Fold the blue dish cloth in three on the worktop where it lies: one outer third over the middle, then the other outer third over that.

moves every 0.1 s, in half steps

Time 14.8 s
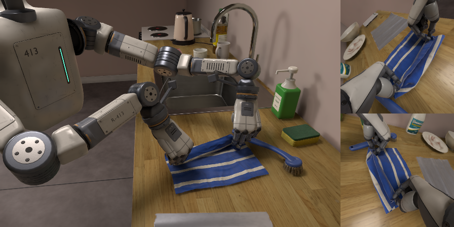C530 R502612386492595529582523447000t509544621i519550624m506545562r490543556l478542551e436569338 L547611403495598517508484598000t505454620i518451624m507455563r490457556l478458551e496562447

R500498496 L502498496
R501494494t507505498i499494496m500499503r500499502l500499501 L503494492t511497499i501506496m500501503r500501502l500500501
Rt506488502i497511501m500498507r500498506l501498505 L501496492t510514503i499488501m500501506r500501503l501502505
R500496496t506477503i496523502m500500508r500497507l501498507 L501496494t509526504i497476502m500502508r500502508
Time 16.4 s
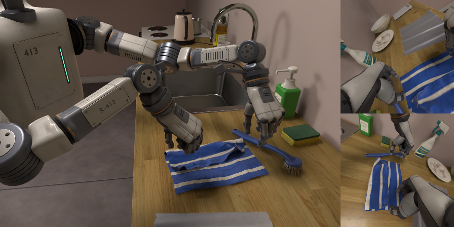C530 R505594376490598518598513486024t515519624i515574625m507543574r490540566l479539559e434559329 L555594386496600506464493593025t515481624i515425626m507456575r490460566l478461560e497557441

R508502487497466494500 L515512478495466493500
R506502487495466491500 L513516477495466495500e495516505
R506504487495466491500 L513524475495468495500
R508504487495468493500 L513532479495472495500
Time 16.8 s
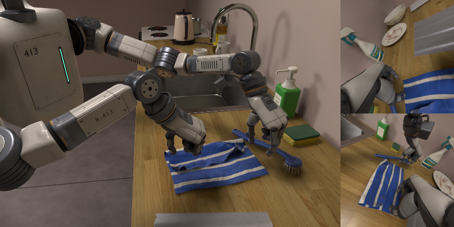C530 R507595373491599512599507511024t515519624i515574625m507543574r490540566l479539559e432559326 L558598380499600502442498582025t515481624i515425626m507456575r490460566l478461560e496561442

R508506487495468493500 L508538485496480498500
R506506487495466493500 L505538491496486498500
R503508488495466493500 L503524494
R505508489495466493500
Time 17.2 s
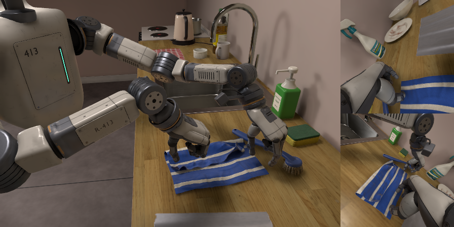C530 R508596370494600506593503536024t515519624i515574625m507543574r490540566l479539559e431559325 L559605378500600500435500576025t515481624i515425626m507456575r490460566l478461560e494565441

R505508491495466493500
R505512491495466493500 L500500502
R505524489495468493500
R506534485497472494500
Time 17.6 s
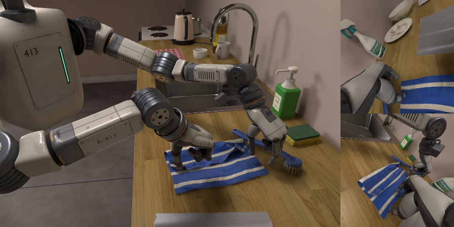C530 R510600367498600501582501557024t515519624i515574625m507543574r490540566l479539559e431560325 L559605379500600500435500576025t515481624i515425626m507456575r490460566l478461560e494565441

R503534488497478496500
R503528494496484498500
R500518498 L500500500
hold
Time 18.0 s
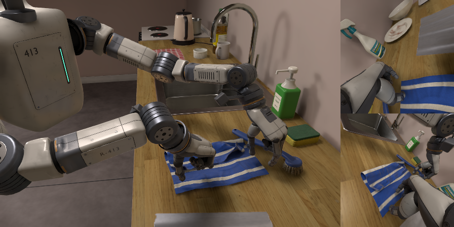C530 R510605366500600500576500565024t515519624i515574625m507543574r490540566l479539559e431563327 L559605379500600500435500576025t515481624i515425626m507456575r490460566l478461560e494565441

hold
hold
R494504497t500502500i501498500 L487498508
R487510492t500507499i501493499m500500498r500500498l500500499e487500488 L472494519
R481520490t500502500i500497500m499500500r500500499l500499500 L456494529
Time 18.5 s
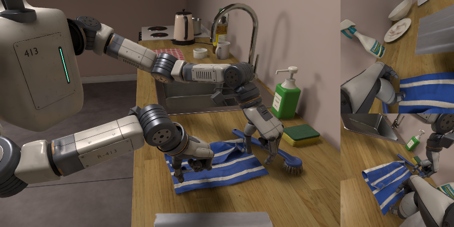C530 R509606365500600500576500565021t516521624i516571625m507543574r490540566l479539559e429563325 L556604380500600500435500576025t515481624i515425626m507456575r490460566l478461560e493567445

R479528489t500507499i500493499m500500499r500500498l500500499 L445498538
R485536492t499498501i499503501m500500501r500500501l500500501 L446512544
R494538497 L452524545
R500530500 L467532536
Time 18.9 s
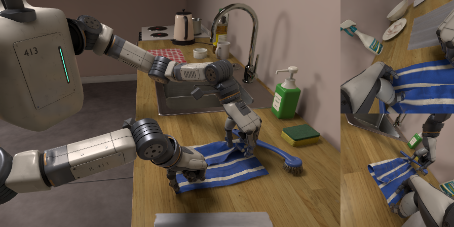C530 R506612364500600500576500565018t515524624i515570625m506543573r490540565l478539559e426566324 L546605388501600500435501576025t515481624i515425626m507456575r490460566l478461560e489574460

R500520500i500501500 L485534526
R500516500 L508528513
Ri500502500 L530522502
Ri500503500 L539512493
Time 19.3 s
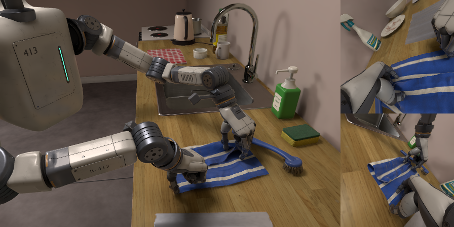C530 R506614364501600500576500564021t515521625i515570625m506543574r490540566l478539560e426567325 L545612393500600500435500576025t515481624i515425626m507456575r490460566l478461560e488575462

L541506493
Rt500501500i499504501 L541502493
L541500491
Ri499504501 L540500489
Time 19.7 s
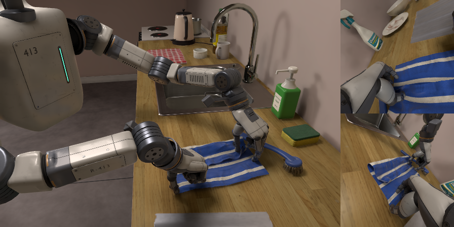C530 R506614364500600500576500564021t515521624i515570625m506543574r490540566l478539560e426567325 L554613391500600500435500576025t515481624i515425626m507456575r490460566l478461560e491572455

L542500489
Ri499505500 L541500491
L540498489
Ri499506501 L528482481
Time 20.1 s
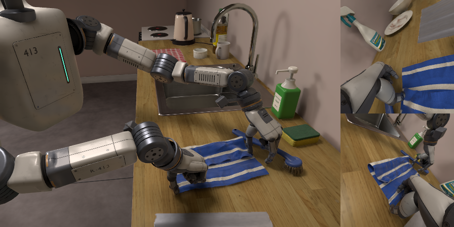C530 R506614364500600500576500565022t515521624i515572625m506543574r490540566l478539560e426567325 L563612389500600500435500576025t515481624i515425626m507456575r490460566l478461560e494567445

Ri500505501 L513466473
Rt500502500 L496466463
L483476458
L482486466
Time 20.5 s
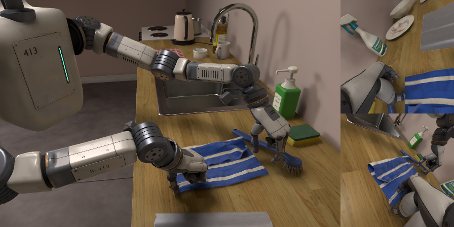C530 R506614364500600500576500564021t515521624i515572625m506543574r490540566l478539560e426567325 L562606382500600500435500576025t515481624i515425626m507456575r490460566l478461560e495563440

L485494478
L493500489
hold
hold
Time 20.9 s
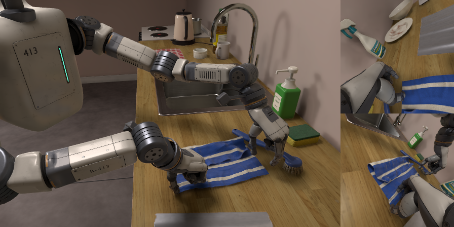C530 R506614364501600500576500564021t515521624i515572625m506543574r490540566l478539560e426567325 L560605379500600500435500576025t515481624i515425626m507456575r490460566l478461560e494564439

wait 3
L504502500
Rt499501499
hold
Rt499501500
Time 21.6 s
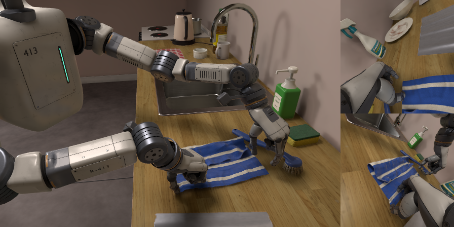C530 R506614364501600500576499564020t515522624i515572625m506543574r490540566l478539560e426567325 L561605379500600500435500576025t515481624i515425626m507456575r490460566l478461560e494564439

hold
Ri499504501
L502510498
L502518498
L500528500
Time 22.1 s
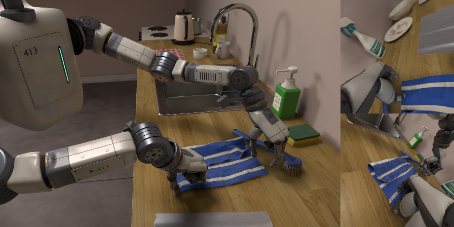C530 R506614364501600500576499564020t514522624i515572626m506543574r490540566l478539560e426567325 L561607378500600500435500576025t515481624i515425626m507456575r490460566l478461560e494564439

Rt500499500 L500534500
L502536500500502500500
Rt501499500 L502534498
Ri500505500 L502528498
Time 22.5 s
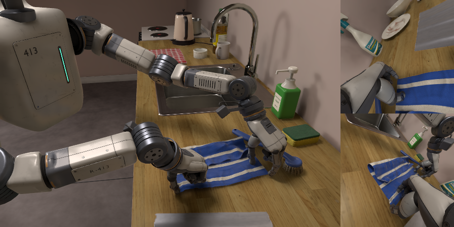C530 R506614364501600500576499565020t514522624i515572626m506543574r490540566l478539560e426567325 L561613379500600500436500577025t515481624i515425626m507456575r490460566l478461560e493566438

Rt501499501 L500518500
L500514502
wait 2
Lt500499500
Rt501503500i500498500 Lt500497500i500503500m500500499
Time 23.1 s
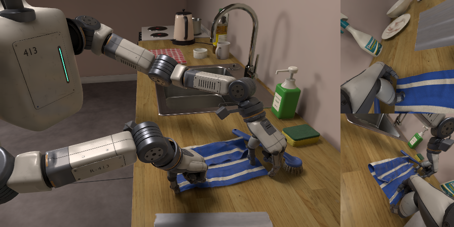C530 R506614364501600500576500564021t514522624i515574625m506543574r490540566l478539560e426567325 L561614378501600499436501577025t515481624i515426625m507456575r490460566l478461560e493566437

R500516500502502500500t501510498i501490499m500500498r500500498l501500498 L498514504500500500500t501490498i501510498m500500497r500500498l501500498
R502516502t502518495i502483496m500500497r500500497 L497516508t501482496i502517496r500500497l501500497
R502514502t502522494i502480495m500500497l501500497 L497514508t502478495i503519495m500500497r500500497
R504512502t502516496i502485496m500500497r500500497 L498514504t501482496i502514496m500500497r500500497l501500497
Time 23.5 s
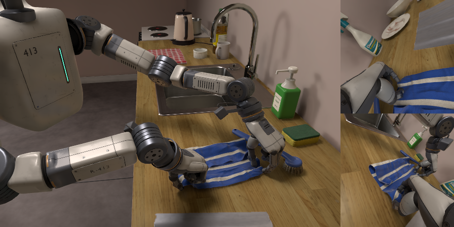C530 R507615364501600501577499564000t516538620i516562623m506543571r490540564l479539557e426567325 L560615379501600499436501577004t517468621i517442622m507456571r490460563l479461557e492567439

R502510500i502488497m500500497r500500497l501500497 L497510506t500487497i501509498m500500497r500500497
R500510500t501505499i502489497m500500497r500500497 L499508508t499491498i500506499m500500497r500500497l501500498
R500510502t500506499m500500497r500500497l500500498 L499508508t499491498i500507498m500500497r500500497l500500498
R500510502t500508498i501488496m500500497r500500497l500500498 L499510510t499490497i501509497m500500497l500500498
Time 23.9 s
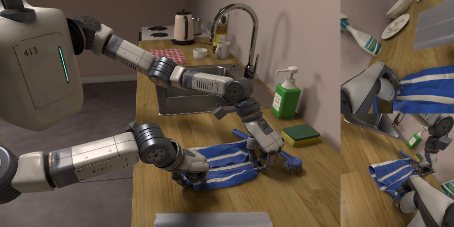C530 R508615365502600501577498564000t517543620i517557623m507543567r491540560l479539554e427567326 L559615379501600499436502577000t517462621i517446622m507456567r490460560l479461555e492568440

R500510502t500509497m500500497l500500498 L499510510t500489497m500500497r500499497l500499498
R502510502t501510497i502487496r499501498l500501498 L499510510t500488496i502511496m500500497l500499498
R504510502t501510496m500501498 L499510510i502512496m500499498
R503510504t501511496i502487495l500501499 L497510510t500488496m500499498r500499499l500499499
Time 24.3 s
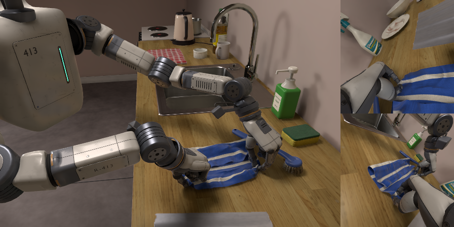C530 R508615365501600501577498564000t516542621i517557623m507543564r490540557l479540552e427567326 L559615380501600498436502577000t517461622i517446623m507456564r490459557l479460552e492569442

Rt501512496i502486495m500501499r500501499l500501499 Lt500487495i502513495l500499499
R502512502m500501499 L497512508t500486495i502513495r500499499l500499499
R503512504r500502499l500501499 L495512509i502514495r499499499l500499499
Rt501514495i503486494 Lr499499499
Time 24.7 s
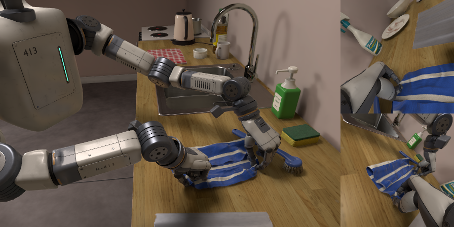C530 R509615366501600501577498564000t516542622i516556624m507545562r490542556l478541551e428567327 L558614381502600498436502577000t517461622i517446623m507455563r490458556l478459551e492570443

R502510502i503485494 L499510506t501485494i503514494
R500508502 L499508506i503515494
R500504502 L499504506t500484494r500499500
R500496502 L498496504
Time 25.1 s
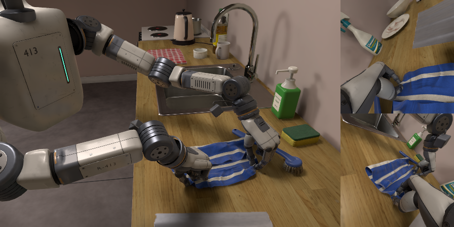C530 R509614366501600501577499564000t517542622i517557624m507545562r490543556l478542551e428567327 L558614382501600499436502577000t518462623i519447624m507455563r490457556l478458551e492570444

R500482502 L500482502t499483494
R500478500t501514494i502484493 L500478500t499482494i500515493
R500486500 L500486500t499482493
Li503516493
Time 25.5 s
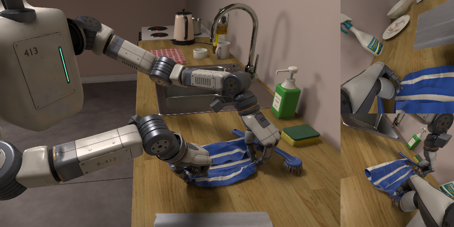C530 R509611366500600501577499564000t517543622i518557624m507545562r490543556l478542551e429566326 L558611382501600499436501577000t516461623i516447624m507455563r490457556l478458551e492569445

R500500500t500514494 Lt501482493
hold
Li503517493
hold
L498500500
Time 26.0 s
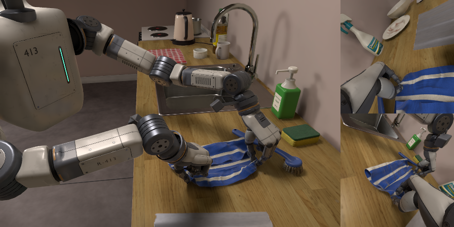C530 R509611366500600501577499564000t517543622i518557624m507545562r490543556l478542551e429566326 L558611382501600499436501577000t518462624i519447625m507455563r490457556l478458551e492569445

Lt500481492i501517492
hold
hold
hold
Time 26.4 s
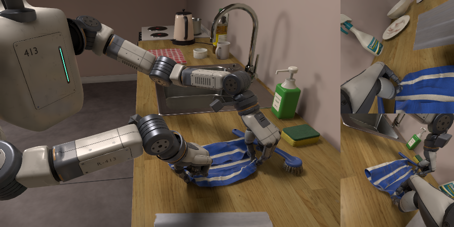C530 R509611366500600501577499564000t517543622i518557624m507545562r490543556l478542551e429566326 L558611382501600499436501577000t516462624i517447624m507455563r490457556l478458551e492569445

R499492506494494499500 L500494504494504499500
R497482512488490499500 L497484510490510497500
R494470519484484496500 L496476518487514494500
R491464523482482496500 L493472521483518494500
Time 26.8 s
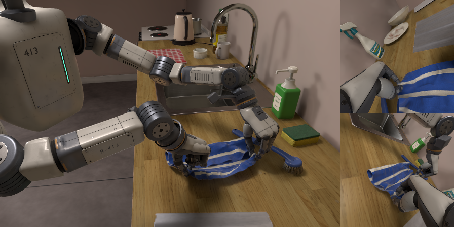C530 R508606369503600492571504570000t517543622i518557624m507545562r490543556l478542551e430563327 L557607384503600491443509581000t516462624i517447624m507455563r490457556l478458551e492571449

R490464529478480497500 L493472525479520493500
R490468535476480499500 L492472529477520491500e492508551
R487476539476480499500 L492478533477520491500
R485484542476480497500e524474517 L489484537477520489500
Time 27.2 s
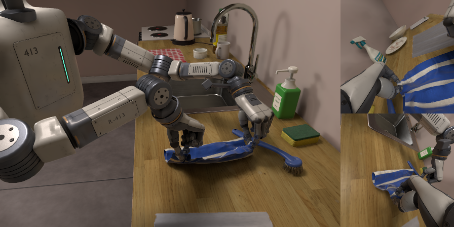C530 R506600376507596474560517579000t517543622i518557624m507545562r490543556l478542551e435558329 L555601390508596473457527586000t516462624i517447624m507455563r490457556l478458551e490573460

R484498548482480500500e524480521 L488498545483522490500
R484514550489480505500e521496527 L488512549493522491500
R487526541503482508500 L491524541506520497500
R490534531517484510500 L492530529518516502500
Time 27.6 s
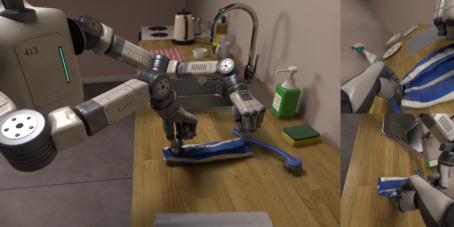C530 R502604386507596472547522586000t517543622i518557624m507545562r490543556l478542551e439556334 L553604400508595471472530591000t516462624i517447624m507455563r490457556l478458551e487575467

R496536516523490509500 L496530514524510505500
R499534506523494507500 L499530506526506505500
R500528500520498504500 L500524500520502504500
R500518496514500504500 L500516496514500504500
